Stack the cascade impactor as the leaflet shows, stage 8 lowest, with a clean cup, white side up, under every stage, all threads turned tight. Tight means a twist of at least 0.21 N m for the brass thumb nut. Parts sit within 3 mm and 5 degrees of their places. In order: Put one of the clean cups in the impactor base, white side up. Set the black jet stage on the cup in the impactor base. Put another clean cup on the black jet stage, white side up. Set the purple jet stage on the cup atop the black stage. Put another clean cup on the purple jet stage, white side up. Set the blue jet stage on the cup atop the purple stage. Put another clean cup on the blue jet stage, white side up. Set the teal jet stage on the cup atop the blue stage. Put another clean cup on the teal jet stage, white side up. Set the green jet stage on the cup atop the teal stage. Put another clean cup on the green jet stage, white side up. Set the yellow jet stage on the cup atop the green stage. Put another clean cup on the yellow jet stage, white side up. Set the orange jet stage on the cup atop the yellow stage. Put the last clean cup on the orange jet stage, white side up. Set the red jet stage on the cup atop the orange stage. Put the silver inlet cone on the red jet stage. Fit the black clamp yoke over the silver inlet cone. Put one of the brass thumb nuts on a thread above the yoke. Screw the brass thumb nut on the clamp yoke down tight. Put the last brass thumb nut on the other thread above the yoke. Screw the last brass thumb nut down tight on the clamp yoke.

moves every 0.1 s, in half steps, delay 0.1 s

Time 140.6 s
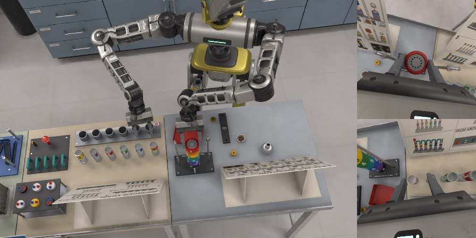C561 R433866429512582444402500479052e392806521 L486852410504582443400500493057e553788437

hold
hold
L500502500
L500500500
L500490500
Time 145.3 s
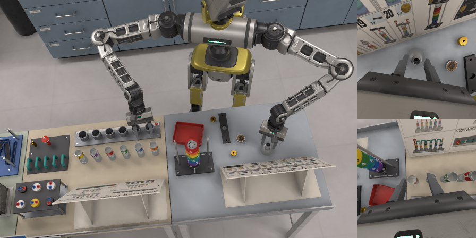C561 R433866429512582444402500479052e392806521 L572894426489597477410500544042e635808466

L500506500
hold
hold
L500500500500500500460
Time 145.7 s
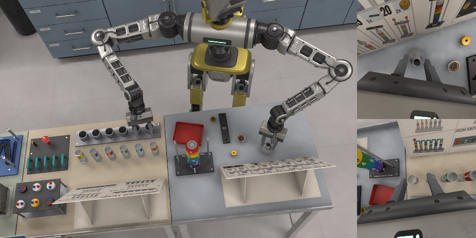C561 R433866429512582444402500479052e392806521 L572896426489597477410500544042e635808466

L500500500500500500460
L500500500500500500470
hold
R503502500 L500498500
R511504504 L500488500
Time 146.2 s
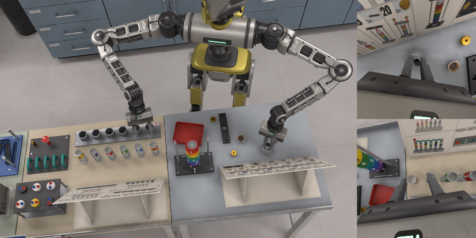C561 R434866429512582444402500479052e392806521 L572896426489597477410500544020e635808466

R524508506501500502500 L498474501
R540514513504502502500 L494454502
R558520519508502501500 L489436502
R573526524515504503500e513510447 L479416503e504472499
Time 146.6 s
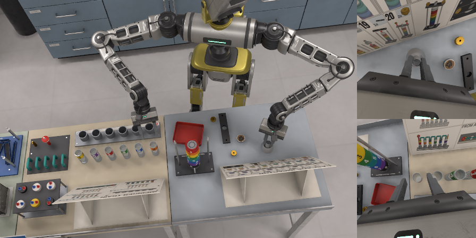C561 R442869432511584446402500480052e393808517 L570886426489597477410500544020e637805467

R587530528520506504500 L470402505
R593530528520506504500 L461396507
R594534530521504503500 L454398508
R594534527521502503500 L446402507
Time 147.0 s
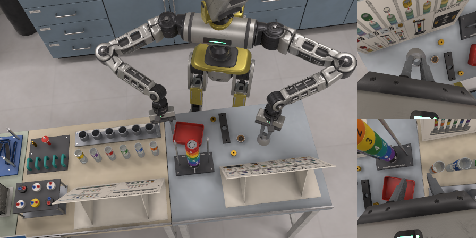C561 R461876438507591459401500483052e399812501 L563865428489597477410500543020e635799465

R594536527521502503500e552524413 L438406508500502500500
R594536527520500502500 L431414509500504500500
R594534527518500503500 L423420508500506500500
R593534528518500503500 L414428508500506500500e426450442
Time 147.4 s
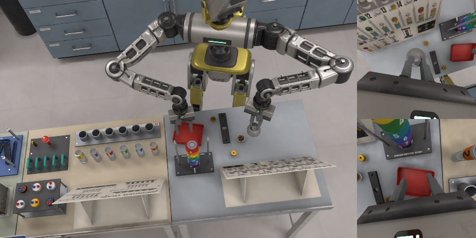C561 R481883444504596472401500484052e412819483 L548846429488597477411500546020e625792454

R593534528518500503500 L407434506500506500500
R593534528520502502500 L402442505500506500500
R594534527520504502500 L399450505501508502500
R594534527518504503500 L398456501501508502500
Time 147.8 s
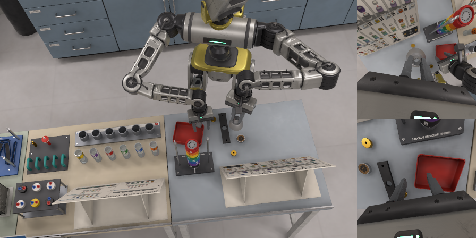C561 R501891450502599486401500486052e430827472 L527833430488597478413500550020e606782442

R593534528517504501500 L394464496498506501500
R583534526514506501500 L392480487498508501500e398480477
R572530523511506501500 L395500479498508501500e401494483
R554522517508506501500 L414522474498508501500e420510487
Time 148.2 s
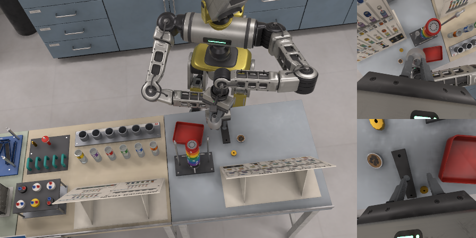C561 R519898456500600497401500490052e449834468 L504828428486597479416500555020e584779437

R536516511507504499500 L436538471498508501500e441522490
R517508504 L459540474500506503500e465522493
R507502502 L477532483
L492518491500502500500
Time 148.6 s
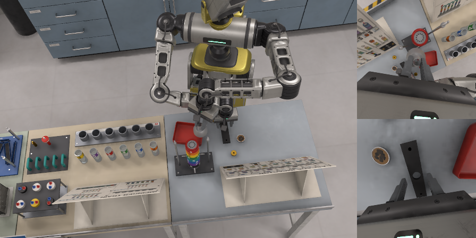C561 R524900457500600501400500492052e453836468 L494836423485597480419499558020e575783435

hold
L502500499
hold
L500500497
R499504498 L491500487
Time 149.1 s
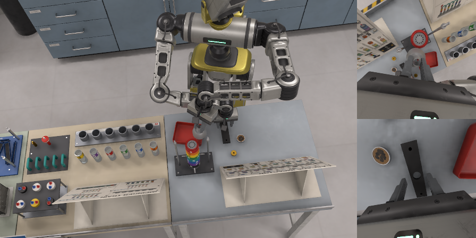C561 R524900457500600500400500491052e453836468 L494836422485597480419500559020e574783435

R497506497 L481500474
R497510497498502501500 L472500464498500501500
R499512498 L468500459
R500514500 L472502464
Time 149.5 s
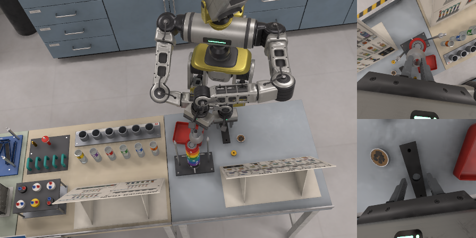C561 R524902457500600500400500492052e454837468 L489837415485597479419500559020e569784435

R500516500 L478506471
R500514500 L487510485
R500512500 L495514494
R500508500 L499512498
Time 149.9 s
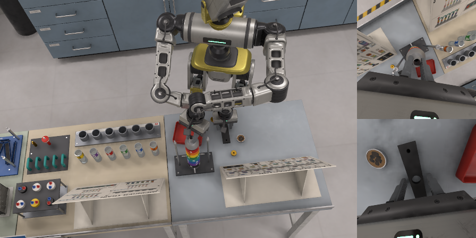C561 R524905457500600500400500492052e454838469 L486839411485597479419500559020e565786435

R500506500500500500460 L499510498500500500516
R500502500500500500460 L500506500
R500500500500500500460
R500500500500500500490
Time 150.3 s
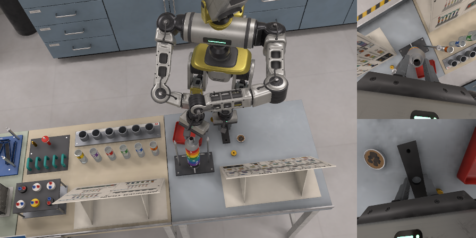C561 R524906457500600500400499492035e454838469 L486840411485597479419500559036e565787435

R500500500500500500490 L500498500
R500500500500500500490 L501488502
L506474500
L518460503496502501500e521472503
R500498500 L534452505493502504500
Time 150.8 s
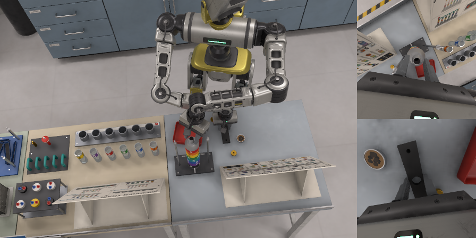C561 R524906457500600500400500492035e454838469 L486837411484597479419500559036e567784435

R500488500 L559460510492502507500
R499474498500504500500 L580476513489502509508
R493456498500512500500 L590496513486502512500
R485444497500520500500 L589516508485500510500
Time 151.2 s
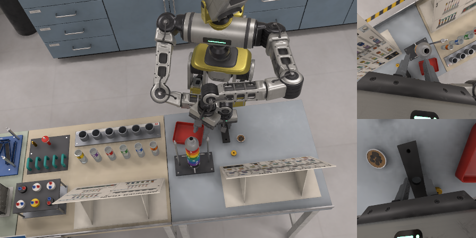C561 R523902457500600500400500495035e453836468 L500829414479593472420500560044e587782436

R476436494500532500500 L581538499485500510500e602524521
R469438492500540500500 L570554487485500513500e592534524
R465440490500542500500 L561566479486500512500
R465444487501542502500 L553574476488502510500
